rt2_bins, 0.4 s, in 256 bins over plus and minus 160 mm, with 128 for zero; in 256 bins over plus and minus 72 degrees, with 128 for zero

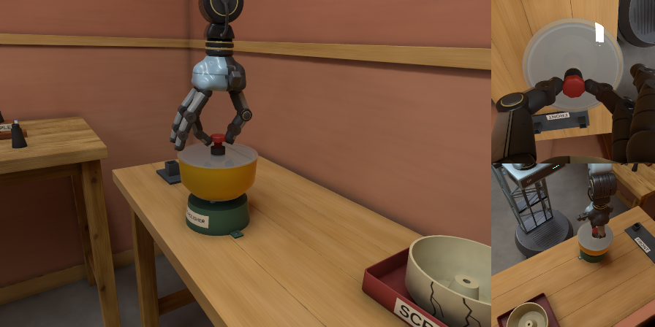R 701 0 215, -1 0 -100, -92 39 1, 29, tips 0 -27 174, 30 95 176, 0 26 177, -30 94 176. Camera 225 -577 420, 66 67 -34, 72 -69 3

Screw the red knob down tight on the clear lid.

0 128 129 128 128 128 145 203 128 117 132 128 128 128 128 146 135 128 128 128
